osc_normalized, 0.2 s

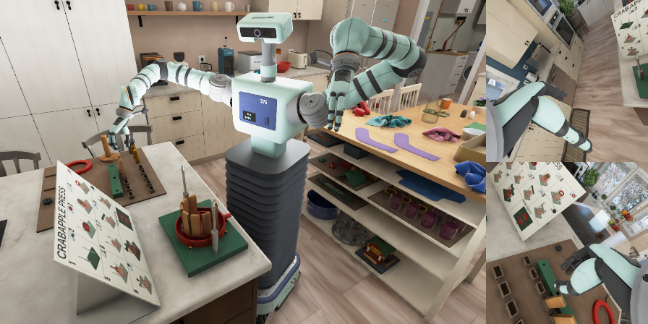R 491 -347 186, -5 9 -99, 100 3 -4, 22, tips 13 22 104, 18 57 105, 3 57 105. L 311 390 423, 0 0 -100, -91 -42 0, 81, tips 13 10 103, 18 -89 104, 3 -90 105. Base. Camera 924 603 644, -68 -54 -49, -63 78 1

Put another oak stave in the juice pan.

[0.003, -0.223, -0.162, -0.066, -0.022, -0.291, 0.45, 0.000, 0.000, 0.000, 0.000, 0.000, 0.000, 0.000, 0.000, 0.000, 0.000, 0.000, 0.000, 0.000, 0.000, 0.000, -1.00, 0.000, 0.000, 0.000, 0.000, 0.000, 0.000, 0.000, 0.000, 0.000, 0.000, 0.000, 0.000]
